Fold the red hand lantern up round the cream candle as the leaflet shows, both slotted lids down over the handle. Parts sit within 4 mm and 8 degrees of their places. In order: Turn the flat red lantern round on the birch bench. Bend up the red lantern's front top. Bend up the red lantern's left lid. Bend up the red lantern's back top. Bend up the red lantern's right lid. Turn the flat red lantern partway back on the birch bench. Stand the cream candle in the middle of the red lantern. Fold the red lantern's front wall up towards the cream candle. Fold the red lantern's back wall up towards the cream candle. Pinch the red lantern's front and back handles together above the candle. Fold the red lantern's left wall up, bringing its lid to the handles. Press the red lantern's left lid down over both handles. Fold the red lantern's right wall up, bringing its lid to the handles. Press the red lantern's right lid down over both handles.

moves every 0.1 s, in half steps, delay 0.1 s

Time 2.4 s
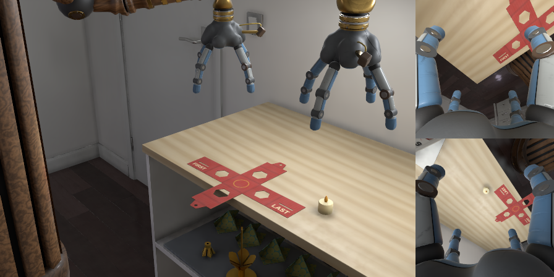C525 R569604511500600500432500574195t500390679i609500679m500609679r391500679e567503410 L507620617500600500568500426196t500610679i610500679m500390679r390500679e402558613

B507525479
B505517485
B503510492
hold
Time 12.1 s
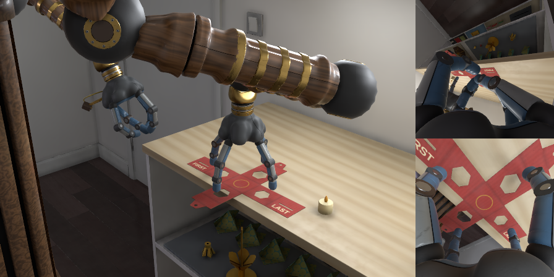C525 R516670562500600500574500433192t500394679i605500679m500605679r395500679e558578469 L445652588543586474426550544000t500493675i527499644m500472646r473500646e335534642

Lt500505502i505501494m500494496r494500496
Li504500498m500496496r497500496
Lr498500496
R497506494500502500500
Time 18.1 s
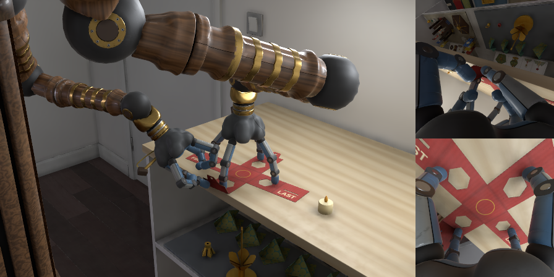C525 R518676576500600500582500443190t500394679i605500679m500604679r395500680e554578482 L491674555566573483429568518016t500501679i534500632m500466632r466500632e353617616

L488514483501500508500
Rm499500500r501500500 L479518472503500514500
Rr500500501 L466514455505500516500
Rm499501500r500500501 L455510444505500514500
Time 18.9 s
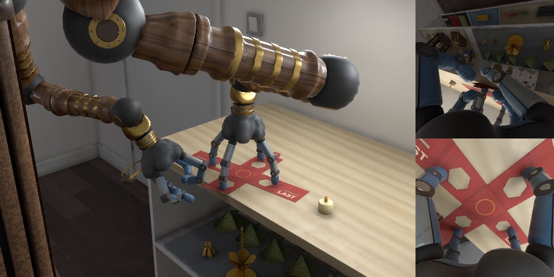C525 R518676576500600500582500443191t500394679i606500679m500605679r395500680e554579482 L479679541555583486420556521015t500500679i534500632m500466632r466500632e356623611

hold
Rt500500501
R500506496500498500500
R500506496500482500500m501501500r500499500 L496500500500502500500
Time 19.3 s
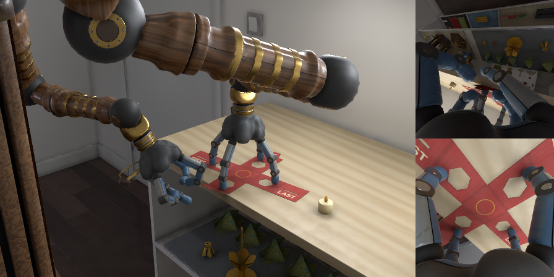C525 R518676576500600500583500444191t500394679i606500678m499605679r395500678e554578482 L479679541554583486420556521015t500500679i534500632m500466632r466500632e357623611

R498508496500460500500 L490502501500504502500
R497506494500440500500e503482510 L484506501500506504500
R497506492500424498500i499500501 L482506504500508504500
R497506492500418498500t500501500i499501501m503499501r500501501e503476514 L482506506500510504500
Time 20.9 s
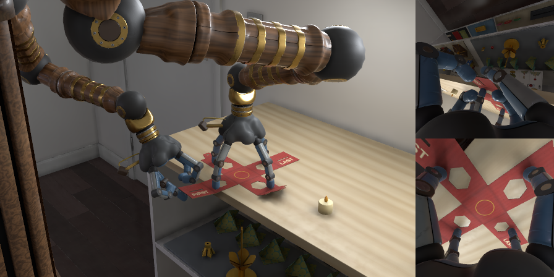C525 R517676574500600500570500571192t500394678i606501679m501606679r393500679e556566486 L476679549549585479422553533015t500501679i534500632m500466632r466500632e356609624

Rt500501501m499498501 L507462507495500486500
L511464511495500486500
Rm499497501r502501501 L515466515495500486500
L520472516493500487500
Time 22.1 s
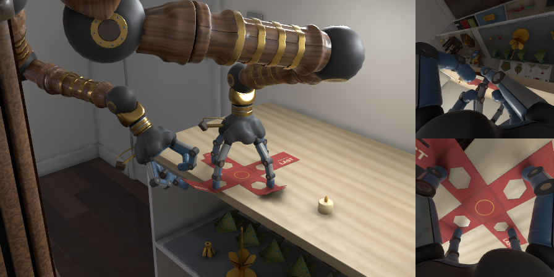C525 R517676575500600500570500572192t500394679i605499679m500606679r395501678e556566486 L474674548556579476428561532015t500500679i534500632m500466632r466500632e349609622

L476512474503500510500
Ri499500501 L487506485
Rr501499501 L495500494502500502500
Ri499500501
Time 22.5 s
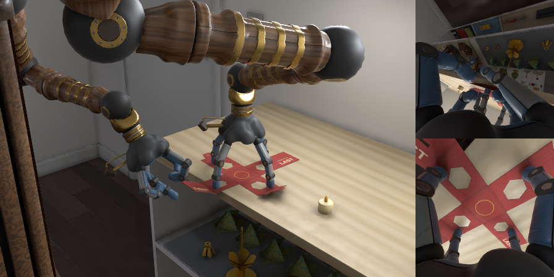C525 R517676574500600500570500572191t500395679i605499679m500606679r395501679e556566486 L469677544552583477424556533015t500500679i534500632m500466632r466500632e350610621

hold
R500508496500496500500r501499500 L500500498
R500508496500482500500i499501500 L500502498
R499508494500462500500t500500501e499494508 L500504498500500502500
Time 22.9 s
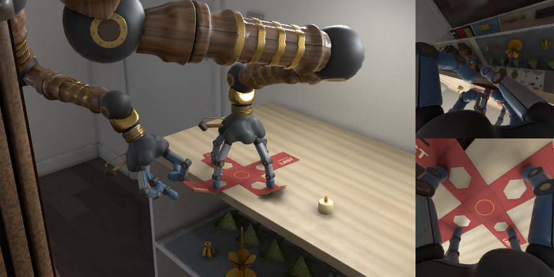C525 R517676575500600500567500574190t500395679i606501679m499605679r395499679e556565487 L469677544551583478424556533014t500500679i534500632m500466632r466500632e350611621

R501508494500440500500i499499500m501499500r501501500e499486510 L500508498
R502508496500426500500m502499500e499486510 L500510498502500504500
R502508496500420500500e499486510 L500508498
R501508494500416500500i500499500m503500500r500501500e499486510 L500508496502500504500
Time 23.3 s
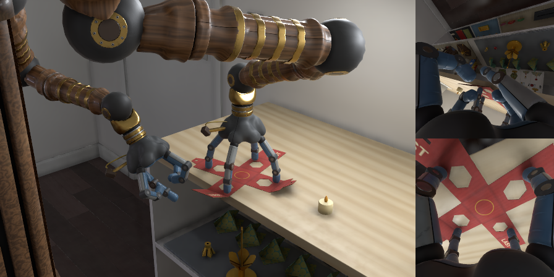C525 R517676574500600500528500596191t500394679i605501679m498605679r395499679e556561488 L469679544550584478423554534014t500500679i534500632m500466632r466500632e351611621

R503508494500416500500e499488508 L500510496
R502508496500418500500t500501500m503500500r500502500e497486512 L502510498500500504500
R502506496500418500500i500498501r500502501e497486512 L502508498502500504500
R501506494500418500500 L502508498
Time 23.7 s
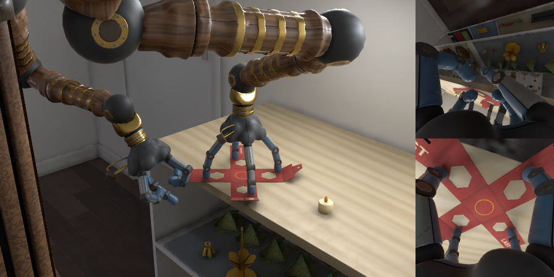C525 R517676574500600500468500595192t500394679i605501679m500605679r395499679e556557490 L469681544548585479422552534014t500500679i534500632m500466632r466500632e354612621

R501506494500426500500t500501500m503500501 L506508501500500502500
R499506494500438500500e497494508 L515506511500500504500
R500508496500462500500i499498500m501500501 L533504527
R500508496500484500500m500499500r501502500 L550500542e531496511
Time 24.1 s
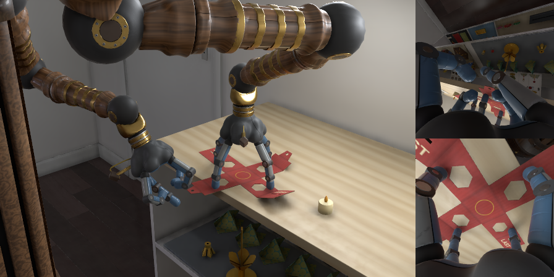C525 R518676574500600500427500568192t500395679i606501679m502606679r394500679e556554491 L472683546546587480421550534014t500500679i534500632m500466632r466500632e357612622

Ri499497500 L556498545e535494513
L554496541e534492515
L535488529500500496500e517490512
Rm500498500 L515480513499500492500e495492507
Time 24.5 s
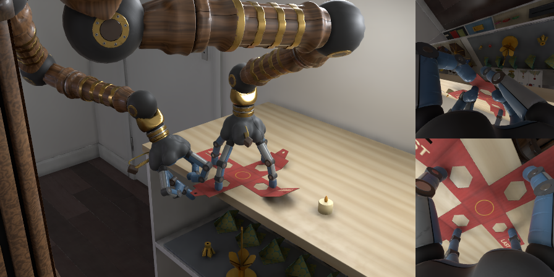C525 R518676574500600500425500566192t500395679i607500679m501606679r394500679e556554491 L483682555545587479420550534014t500500679i534500632m500466632r466500632e364610625

Ri498498500 L505476506497500486500e474492500
Rm499498501 L502476504495500484500
Rr502502500 L505478506492498483500
L507480509492500483500
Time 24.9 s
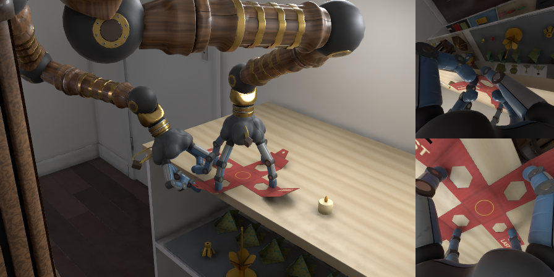C525 R518676574500600500425500566192t500395679i606499678m500606678r393500679e556554491 L485677557554581477426558533015t500500679i534500632m500466632r466500632e357609624

Ri498499501 L509484509493500485500
R502506498 L509488509495500486500
Rr502500501 L504496504497500492500t500499499
Rt500500501i498500501m500498501 L498502498
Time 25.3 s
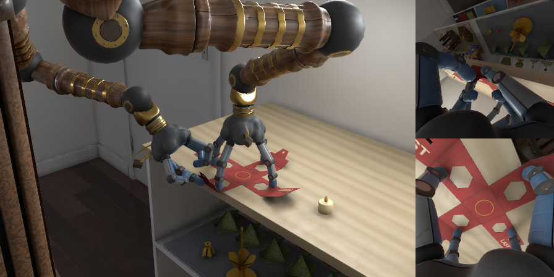C525 R518676574500600500425500566192t500395679i606499679m500606679r394501678e556554491 L487674559562574473432567530016t500501679i534500632m500466632r466500632e352608624

Rt500500501 L489510487503500506500
L478516478505500514500t500499499
Rt500500499 L462516463507500515500
Rr501500501 L449514452507500513500
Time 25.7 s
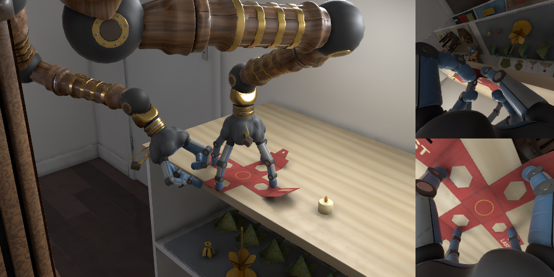C525 R518676574500600500425500566192t500394680i605499679m500606679r395501679e556554491 L483677556557578475428563531014t500500678i534500632m500466632r466500632e352610623

L449508452505500510500t500501501
Ri498500501r501499501 L458504462503500508500
L478502478503500506500
Rm500498500r501499500 L493500491
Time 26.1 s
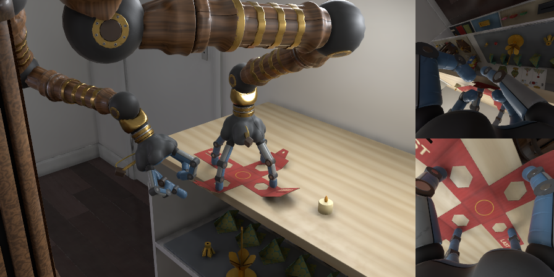C525 R518676574500600500425500566192t500394678i606500679m500606679r395500679e556554491 L473679548552582478425557533015t500501679i534500632m500466632r466500632e350612620

Ri499501500
hold
R500508496500496498500t500500501
R500506496500480500500r500499500 L496500500500502502500
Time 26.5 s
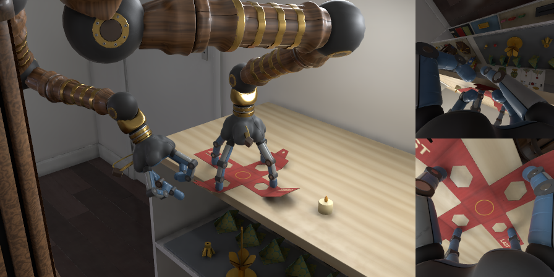C525 R518676574500600500424500565191t500394678i606500679m500605679r395500679e556554491 L473679547552583478424556533015t500500679i534500632m500466632r466500632e350612620

R500506498500460500500 L492502503500506502500
R500506500500440498500r500502500e495492513 L488506505500508502500
R502506500500424500500i498499501m501499501 L485508509502508504500
R502506500500416500500i498498501m502499501e495490513 L483506510502510504500
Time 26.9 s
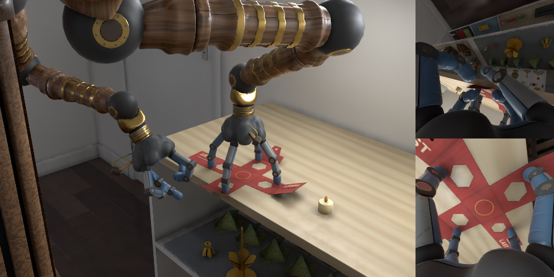C525 R518676574500600500407500536192t500394679i606502679m499605679r394499679e556553493 L471680549549584476425555537015t500500679i534500632m500466632r466500632e351608623

R502506498500414500500t500501500i498498501 L483506508502510504500
R502506498500414500500i498498501e495492513 L483506510502510504500
R500506498500416500500r501502501 L485506509502510504500
R500506500500420500500i498498500m503499500e495496511 L487506509500510504500
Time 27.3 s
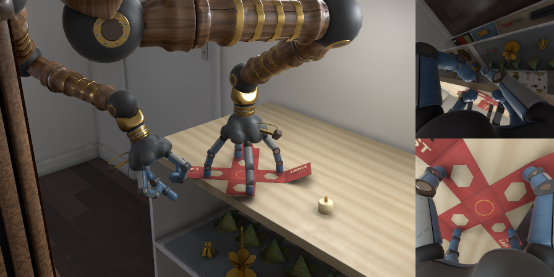C525 R518676575500600500404500473192t500394679i606501679m499606679r394500679e555550495 L467682551545585474426552543015t500500679i534500632m500466632r466500632e352603628

R500506498500426500500 L491506509500508504500
R500506498500448500500t500501500i499497500 L507504513502506502500
R500506496500474500500 L524500516
L528494516
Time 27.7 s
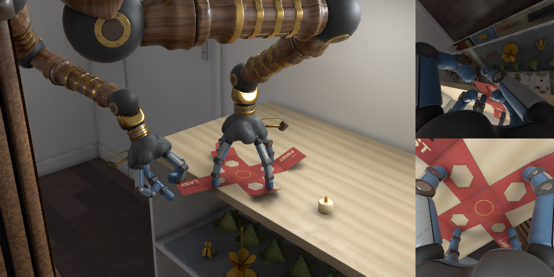C525 R519676575500600500424500435192t500394679i606500679m501606679r394500679e555549495 L467683554542586473428550548015t500500679i534500632m500466632r466500632e356598632

R500506496500496498500 L521486512498500498500
Rt500502500 L513474507495500494500
Rm501499501r502501500 L506466503495500490500
R497506494 L504462504493500489500
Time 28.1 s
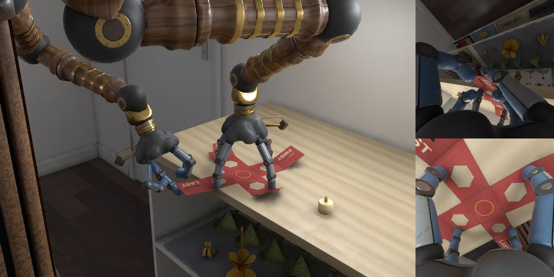C525 R519676575500600500426500433191t500395679i606499679m501606679r394500679e555549495 L472679557544585471429553547015t500501679i534500632m500466632r466500632e355595633

Rm500499501 L509460505493500487500t500499500
Rt500500501i499500501 L515462509493500487500
L519466510491500487500
L521472512491500487500t500501500
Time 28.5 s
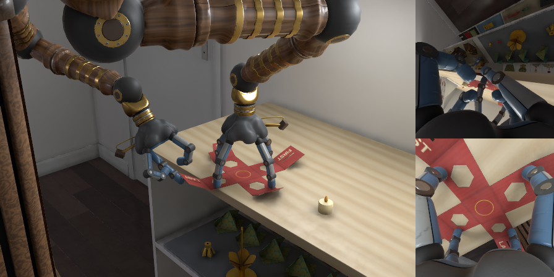C525 R519676575500600500426500433191t500395679i606499679m501605679r394500679e555549496 L474670558552578466435562543015t500500679i534500632m500466632r466500632e351591635

Ri499501500 L521480512493500489500t500499499
L511492505t500501500
L495504494t500500499
L478522484505500506500
